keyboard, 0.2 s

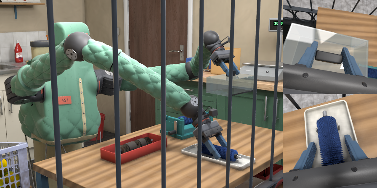R 289 497 1373, 49 73 -47, -69 0 -72, 63. L 425 270 1834, 44 72 -54, -78 0 -63, 52. Base. Camera 522, 0 20 98, 100 1 0

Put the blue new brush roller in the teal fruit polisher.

R> s1 x40 L> x10
